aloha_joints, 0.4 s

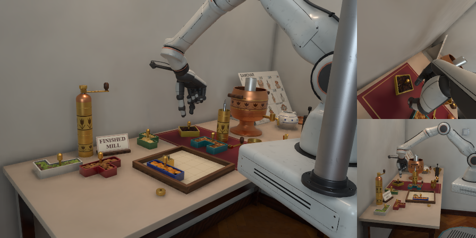R joints -16 42 83 -63 65 80, 738 70 122, -6 -3 -100, 56 -83 -1, 25, tips 21 34 177, 21 100 178, 9 62 106, -14 57 94, -30 56 85. Torso joints 464. Camera -392 597 407, 89 -38 -25, -38 -92 4
[-0.286, 0.735, 1.448, -1.099, 1.134, 1.395, 0.19, 0.021, 0.034, 0.177, 0.021, 0.100, 0.178, 0.009, 0.062, 0.106, -0.014, 0.057, 0.094, -0.030, 0.056, 0.085, 0.464]

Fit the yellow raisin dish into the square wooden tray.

[-0.202, 0.832, 1.406, -1.101, 0.898, 1.446, 0.18, 0.021, 0.034, 0.177, 0.021, 0.099, 0.178, 0.009, 0.062, 0.106, -0.014, 0.057, 0.094, -0.030, 0.055, 0.084, 0.464]
